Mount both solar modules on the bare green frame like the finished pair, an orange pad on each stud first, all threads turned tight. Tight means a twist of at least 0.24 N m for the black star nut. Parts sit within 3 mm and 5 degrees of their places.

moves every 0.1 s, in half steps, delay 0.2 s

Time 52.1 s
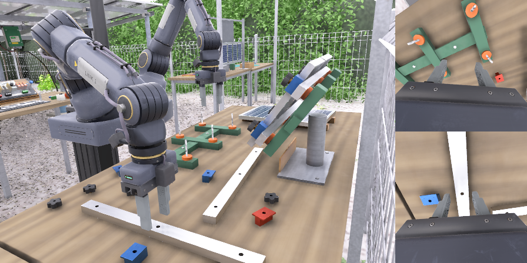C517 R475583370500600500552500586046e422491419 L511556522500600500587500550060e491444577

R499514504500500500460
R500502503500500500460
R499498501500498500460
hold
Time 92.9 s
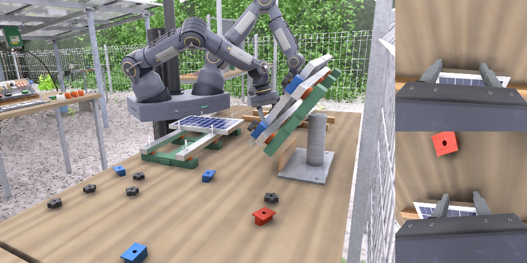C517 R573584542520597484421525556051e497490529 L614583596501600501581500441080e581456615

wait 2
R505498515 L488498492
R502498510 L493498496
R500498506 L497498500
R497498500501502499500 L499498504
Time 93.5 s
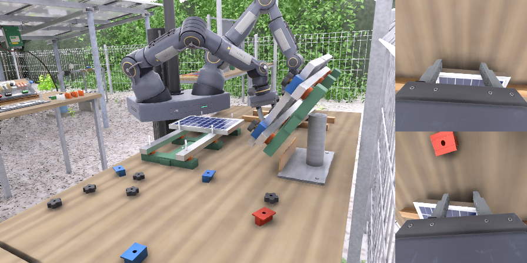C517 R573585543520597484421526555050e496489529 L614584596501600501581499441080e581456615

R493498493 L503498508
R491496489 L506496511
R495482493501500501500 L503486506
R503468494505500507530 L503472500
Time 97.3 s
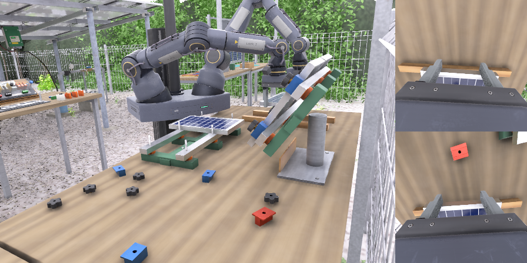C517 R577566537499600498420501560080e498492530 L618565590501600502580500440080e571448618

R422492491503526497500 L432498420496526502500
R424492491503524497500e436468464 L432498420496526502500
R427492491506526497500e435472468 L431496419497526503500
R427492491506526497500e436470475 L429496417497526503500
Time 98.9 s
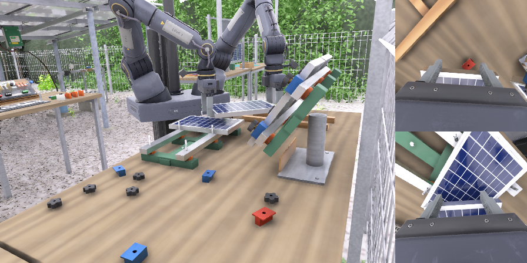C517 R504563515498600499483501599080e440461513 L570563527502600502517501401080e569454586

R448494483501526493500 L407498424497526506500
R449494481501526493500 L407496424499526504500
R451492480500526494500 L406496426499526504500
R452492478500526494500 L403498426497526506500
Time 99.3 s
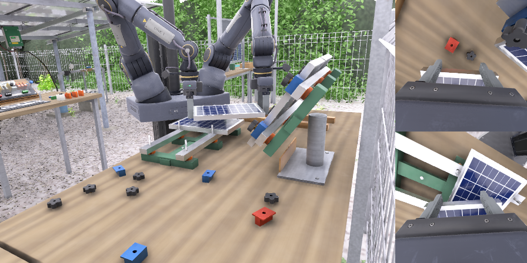C517 R488563511498600499502501600080e428456517 L556563510502600501498501400080e565460573

R452494478500526494500 L403496429497526506500
R456494477498526496500 L402496430499526504500
R455494475498526496500e464496519 L399498430499526504500
R458494475500524494500e465496517 L400498434499526504500
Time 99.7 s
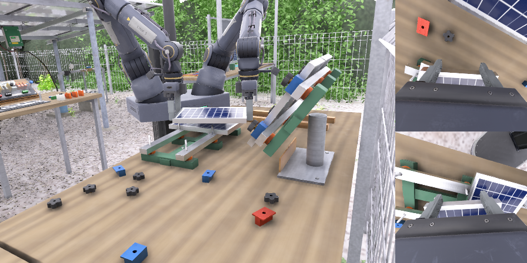C517 R476563507498600500518500598080e418453523 L543563495502600501482502402080e557467560

R460492475500524494500e473494518 L403496440499524507500
R468492476497522494500e478494515 L409496445499522507500
R479494478497518494500 L423498460499520504500
R486494482498514496500 L436498472499514504500
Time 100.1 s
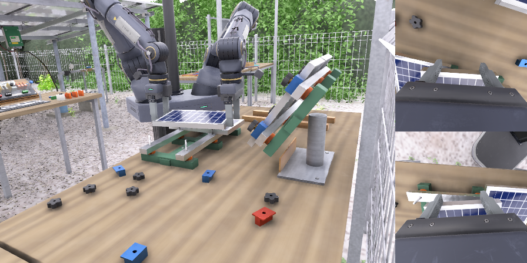C517 R463563503498600501536500593080e411451528 L526563479503600501464502407080e545478547

R493492483497512494500 L445498480500512506500
R498492485497510494500 L451498486500510506500
R505494488 L462498498500506506500
hold
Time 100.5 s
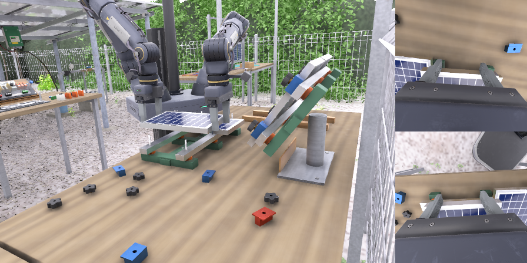C517 R455563500498600501546500589080e408450530 L515563468503600500454502411080e535486541

hold
hold
L478498510
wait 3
R519506493497502494500 L481510509502504507500
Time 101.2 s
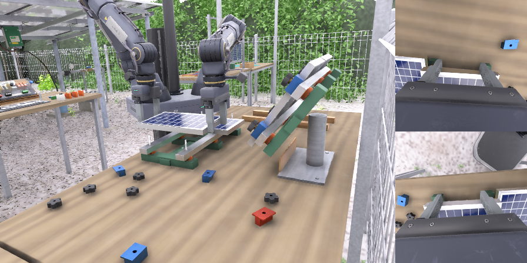C517 R453563499498600501549500587080e408450531 L512563466503600500451501413080e533488540

R519520493497504494500 L479524508
R519532493 L481534509
R518536492 L479538511
R517534493 L479538511
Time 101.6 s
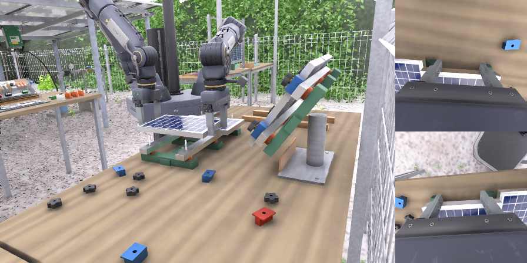C517 R454567499498600501550501587080e409451529 L512567465502600500450501413080e533490539

R518530492 L479536511
R518522492 L481528512
R515512492 L481518512
R514502494 L483508509
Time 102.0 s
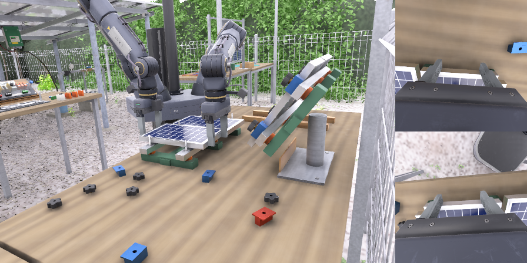C517 R454575499498600501550500587080e411455522 L512575465502600500450501413080e533494538

R510500495 L486504509502502504500
R507500495 L489504506
R504498498 L492504506
R504498498
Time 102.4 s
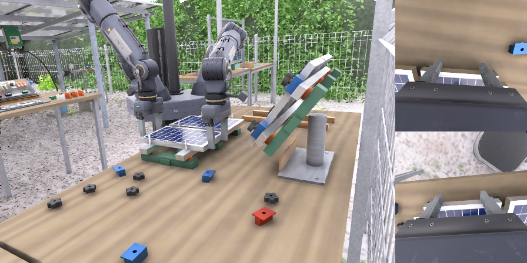C517 R454577499499600500550501586080e411456521 L512577465501600499450500414080e533495538

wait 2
R504496498 L496500507
R504494498 L495498509
L496498510501500501500
R506494500499500499500
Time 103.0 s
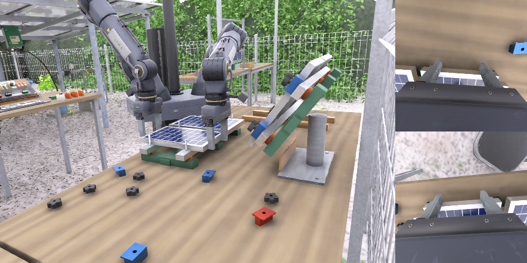C517 R454577499500600500550500586080e411456521 L512577465501600500450500414080e533496538

R507496498 L498500509
R506498500 L497502506
R503498500 L499502504
R499498501 L503502500
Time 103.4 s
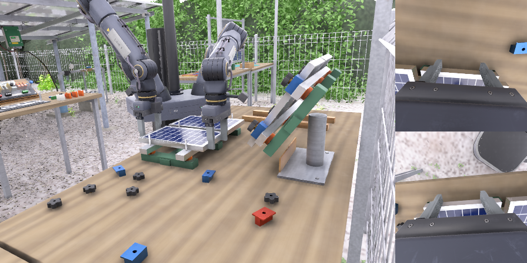C517 R454577499499600500550500587080e411456521 L512577466501600500450500413080e534495538

R493498505 L507502498
R490494508500500500476 L511496497500500500476
R493480505 L508480500
R494464497500502500500 L503460506500498500500
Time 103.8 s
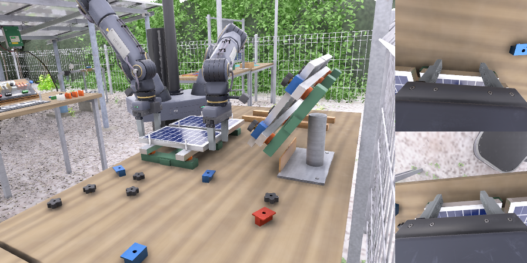C517 R453577499500600500550500587080e410456522 L513578465500600500450500414080e533496537

R489446474500508500500 L494440524500490500500
R479440446500514500500 L487430550500480500500
R470460419500518500500 L471446577500472500500
R464484406500522500500 L457472593500468500500
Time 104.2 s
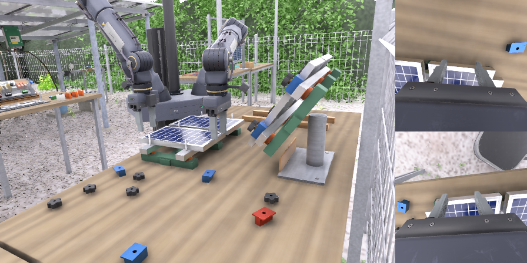C517 R450568495500600500554500584056e408453527 L512568468500600500455501411056e534491539

R461496397500524500500e489538461 L435488593500474500500
R459498396499524501500e491542457 L421492582500484500500
R459498393499526501500 L411494581501488501500
R461498397499526501500 L412494577501488501500
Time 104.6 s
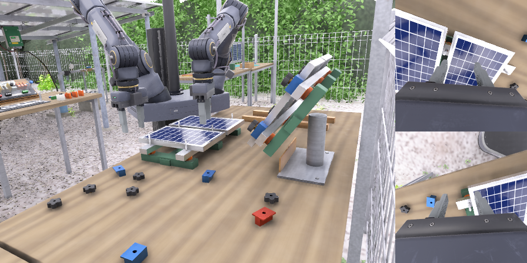C517 R444564477500600500565500576056e405456524 L503562484500600500472500404056e536472548

R462498399499524501500 L413494575500490500500
R462500396497524500500 L412494577500490500500
R461506397497524500500 L413496575501490501500
R462514401499524501500 L412496577501490501500
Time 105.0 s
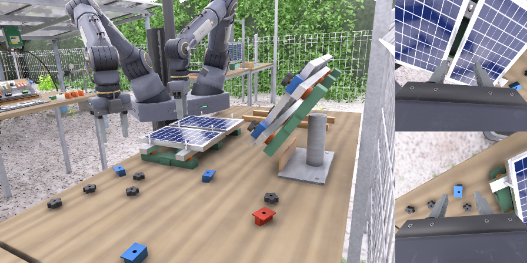C517 R434564450500600500580500560056e405467514 L481561503501600500482500402056e527464553

R472536424499518501500 L421494569500490500500
R480554447497514500500 L431494562500492500500
R490552472 L450496546501494501500
R498538490 L466498531501496501500
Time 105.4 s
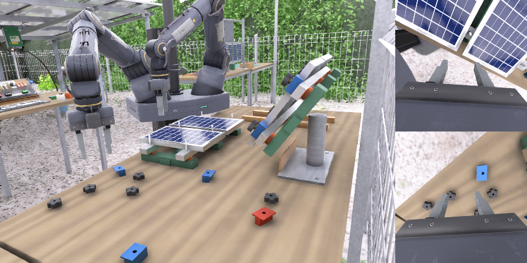C517 R427569432500600501588500548056e409482503 L464561516501600500489500401056e516459558

R501524499 L480498519
R499508501 L491498510
R500502503
hold
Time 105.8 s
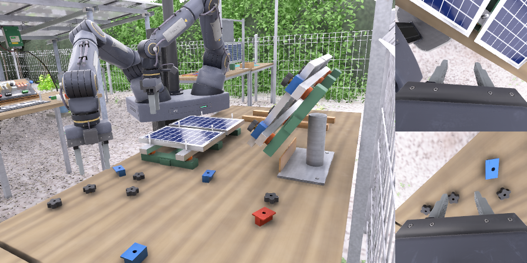C517 R426578428500600500589500545056e410489499 L455560523500600501492501400056e510458560

hold
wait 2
L502498504
R503496503 L504498504
R504496504
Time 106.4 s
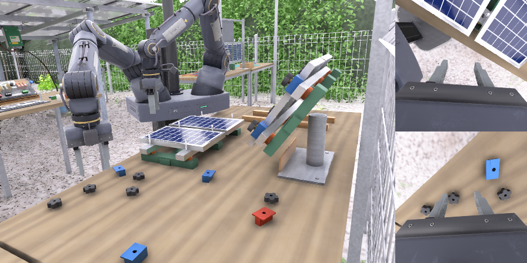C517 R426579428500600499589500545056e410489499 L455560523500600501492501400056e510458560

hold
hold
hold
B500498502
B501492506
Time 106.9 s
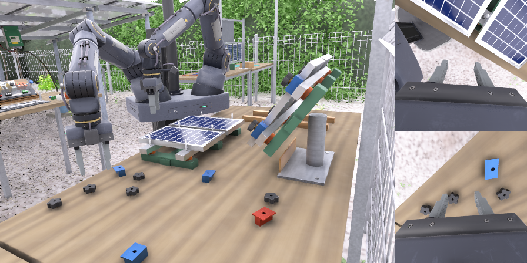C517 R426578428500600499589500545056e410489499 L456560524500600501492501400056e510458560

B502483513
B504473521
B506465527
R499498501 B507457534
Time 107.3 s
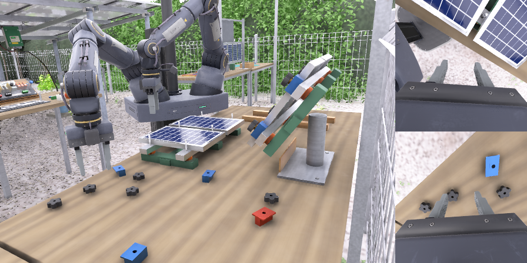C517 R427578425500600499588501547056e409489496 L455560522500600500494500400056e508458559

B508451539
B509445543
B510440547
B511437550
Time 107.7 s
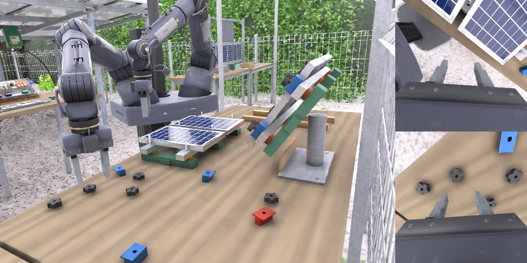C517 R430578411500600499583500556056e406489480 L449560509500600501504501400056e498458552

B511434553
B512431555
B512431554
B511435551
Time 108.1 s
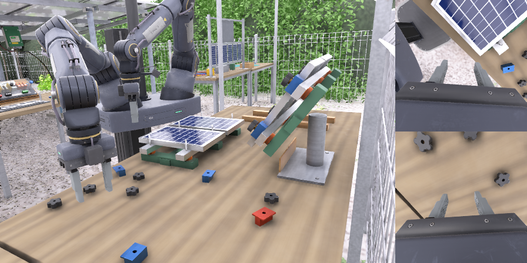C517 R439578391500600499574500568056e404489455 L442560491500600501519501402056e485458540

B511435552
B511439549
B510444544
B508451539
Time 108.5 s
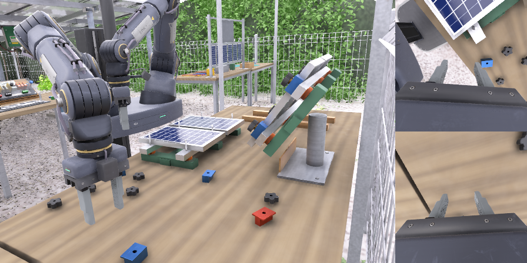C517 R449578373500600499563500577056e407489428 L438560472500600501532501405056e472458525

B507456535
R497496503500502500500 B505464528
R500496503 B504471523
R500498503500500500500 B503481516
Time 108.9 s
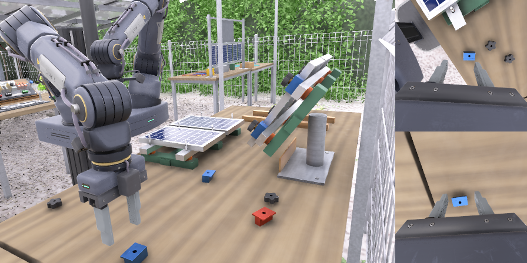C517 R462578356500600500552500586056e411489409 L437560453500600501546501411056e464458513

B501490508
hold
hold
hold
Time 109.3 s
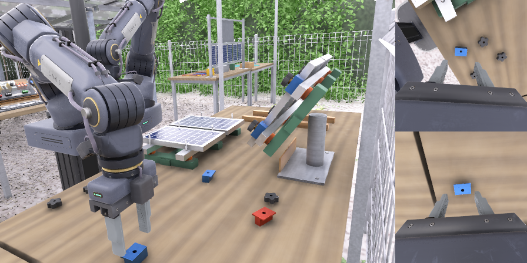C517 R468579351500600500548500588056e414489401 L437560446500600501550501413056e462458508

hold
R499498501 L499514501
L500530503
L502550504
